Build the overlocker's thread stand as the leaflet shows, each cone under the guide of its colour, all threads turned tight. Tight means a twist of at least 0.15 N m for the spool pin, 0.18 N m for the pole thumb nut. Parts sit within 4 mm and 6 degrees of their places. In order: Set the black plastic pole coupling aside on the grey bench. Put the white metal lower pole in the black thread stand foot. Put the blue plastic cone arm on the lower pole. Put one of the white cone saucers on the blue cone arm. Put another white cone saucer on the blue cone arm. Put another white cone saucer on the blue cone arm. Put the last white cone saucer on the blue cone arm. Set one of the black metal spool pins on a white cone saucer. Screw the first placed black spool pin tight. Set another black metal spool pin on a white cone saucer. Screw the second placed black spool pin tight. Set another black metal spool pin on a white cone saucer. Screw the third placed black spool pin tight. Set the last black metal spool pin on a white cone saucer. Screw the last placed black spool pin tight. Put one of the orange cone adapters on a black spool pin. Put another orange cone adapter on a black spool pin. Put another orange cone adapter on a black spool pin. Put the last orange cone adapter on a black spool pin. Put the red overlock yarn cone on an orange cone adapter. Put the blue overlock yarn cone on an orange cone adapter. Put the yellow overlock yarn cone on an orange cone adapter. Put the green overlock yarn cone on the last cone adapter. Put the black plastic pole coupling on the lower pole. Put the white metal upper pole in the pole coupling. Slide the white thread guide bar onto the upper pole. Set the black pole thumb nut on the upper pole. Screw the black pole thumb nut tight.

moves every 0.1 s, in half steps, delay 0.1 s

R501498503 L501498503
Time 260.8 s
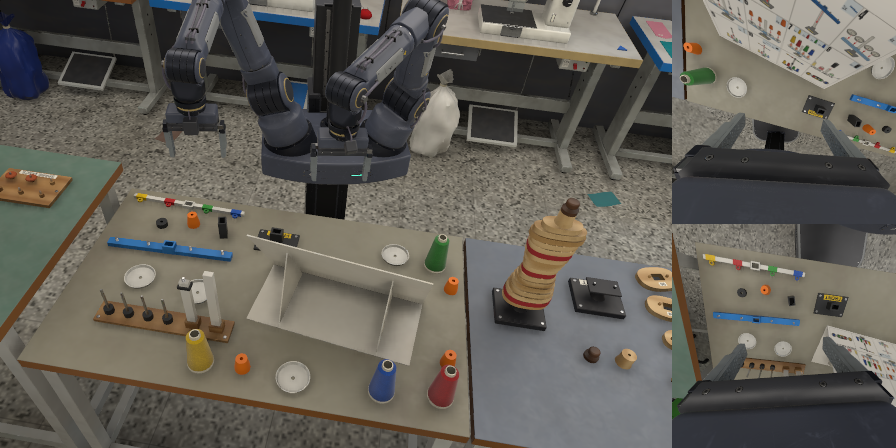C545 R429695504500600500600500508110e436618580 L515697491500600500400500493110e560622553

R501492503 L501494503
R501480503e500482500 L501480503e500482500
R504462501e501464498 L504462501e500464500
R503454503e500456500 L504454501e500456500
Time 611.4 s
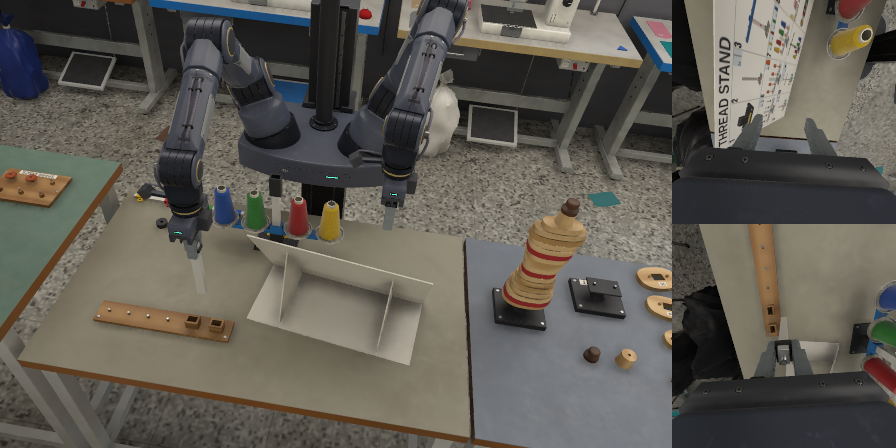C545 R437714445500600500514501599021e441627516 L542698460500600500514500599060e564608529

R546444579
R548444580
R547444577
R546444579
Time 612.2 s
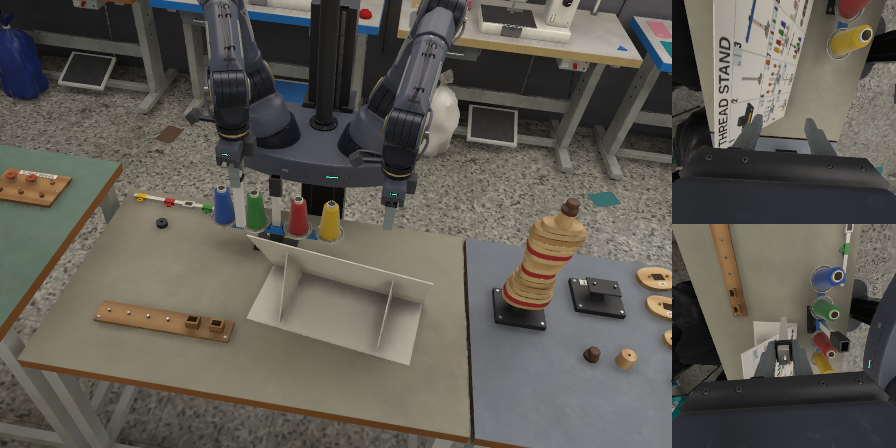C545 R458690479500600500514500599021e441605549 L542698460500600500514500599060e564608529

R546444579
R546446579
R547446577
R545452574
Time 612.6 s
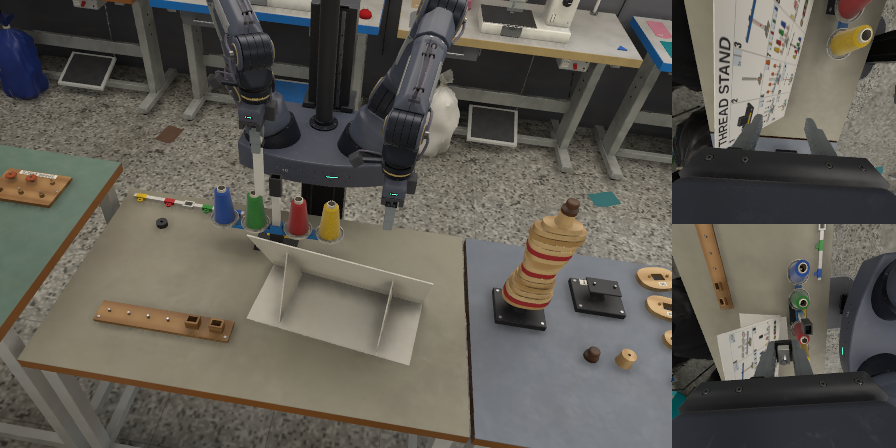C545 R468678496500600500514500599021e436602564 L542698460500600500514500599060e564608529

R541464568500498500500
R527490545
R511514520
R502516505
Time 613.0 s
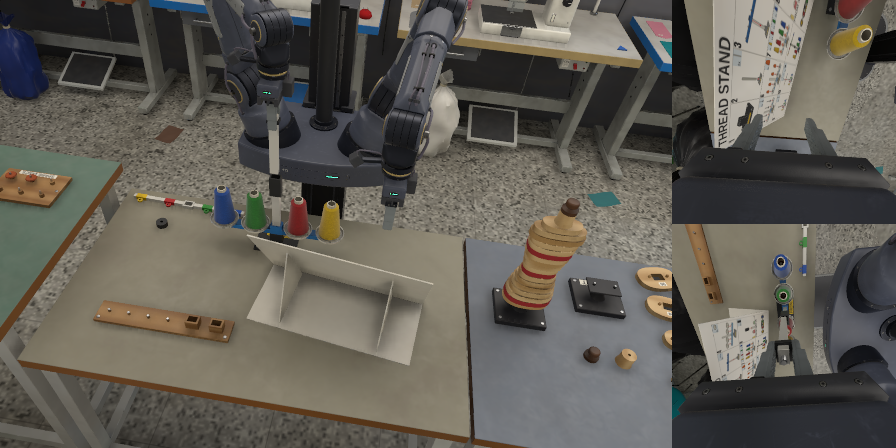C545 R475674508499600499513501599021e432602572 L542698460500600500514500599060e564608529

hold
hold
R501498503
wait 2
R499500502
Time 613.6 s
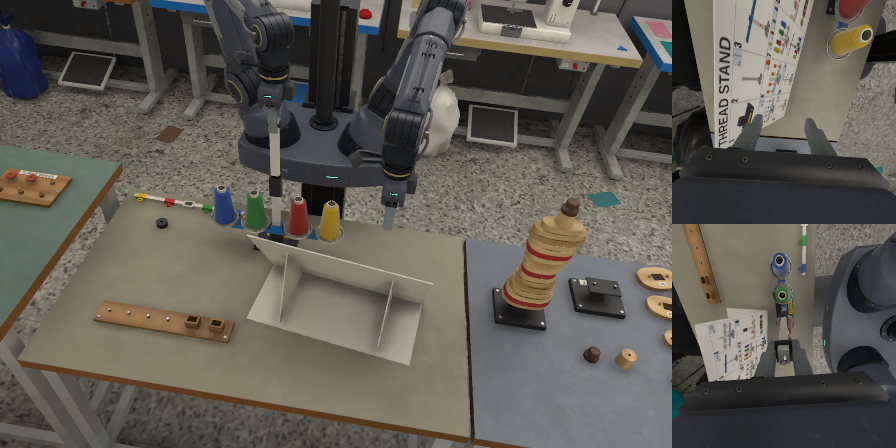C545 R475675508500600500513500599021e432602572 L542698460500600500514500599060e564608529

R501502503
R501504503
R501506503
R499506502
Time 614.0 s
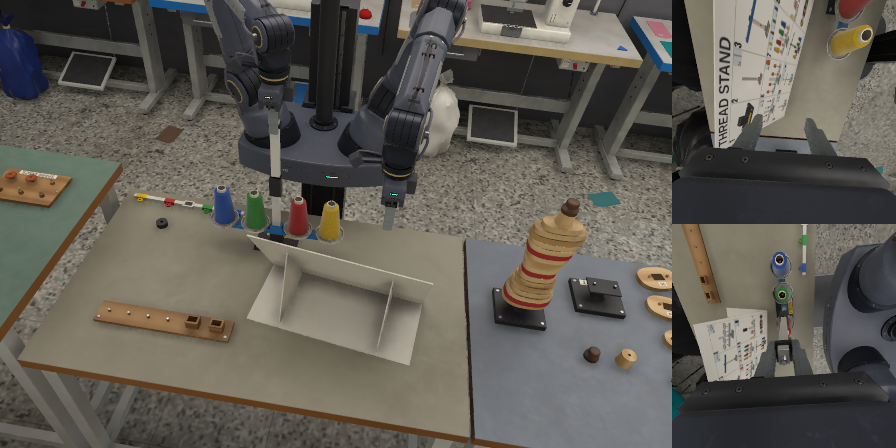C545 R475676508500600500513500599021e432602572 L542698460500600500514500599060e564608529

R499508502
R499508502
R499510502
R499510504
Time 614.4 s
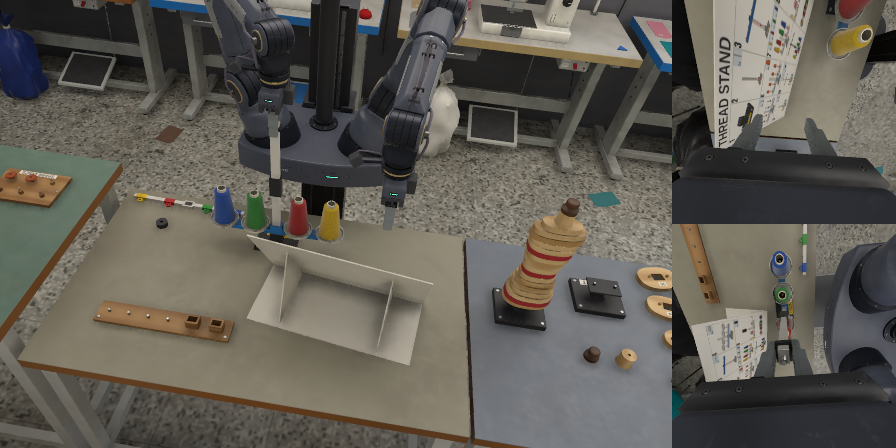C545 R475678508500600500513500599021e433602571 L542698460500600500514500599060e564608529

R499510504
R501510503
R501510503
R499508502
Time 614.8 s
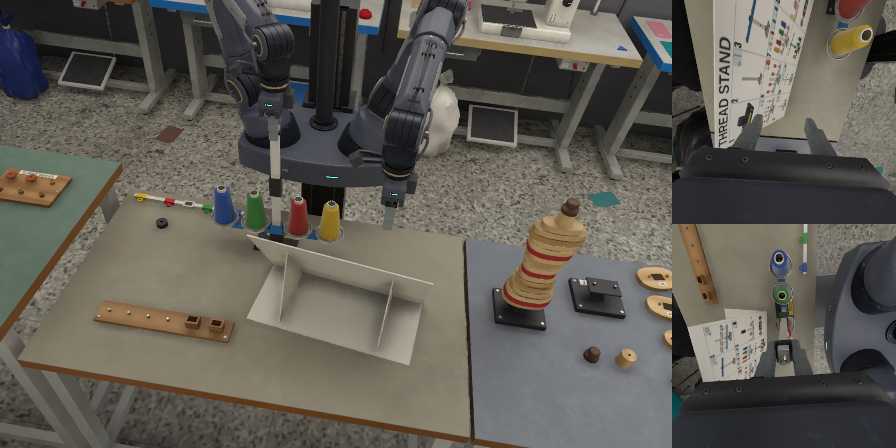C545 R475681508500600500513500599021e433602571 L542698460500600500514500599060e564608529

R499508502
R499510502
R499510502
R499508502
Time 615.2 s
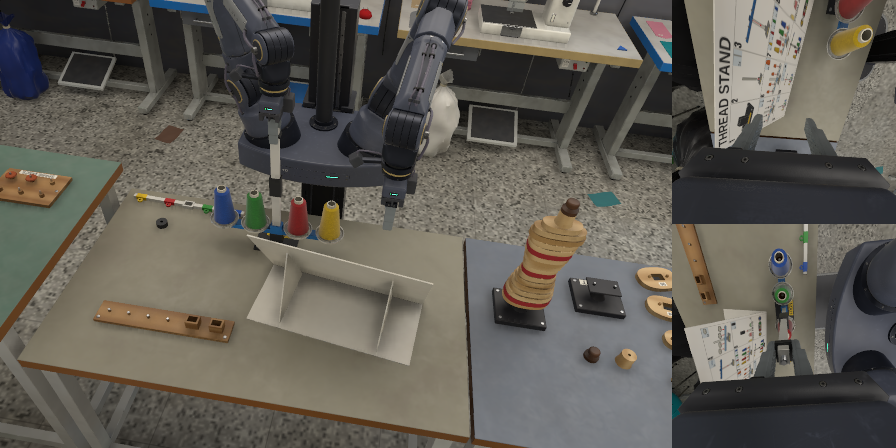C545 R475683508500600500513500599021e433602570 L542698460500600500514500599060e564608529

R501504503
hold
hold
R499498502
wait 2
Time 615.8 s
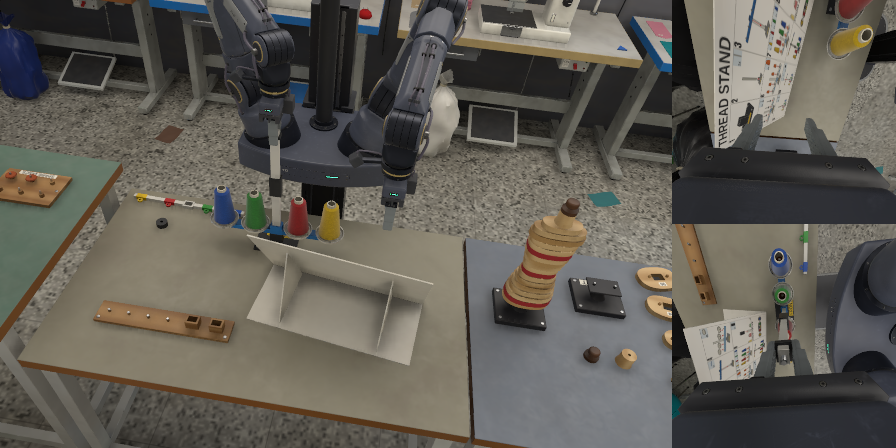C545 R475684508499600500513500599021e433602570 L542698460500600500514500599060e564608529

hold
hold
R501500503500500500521
hold
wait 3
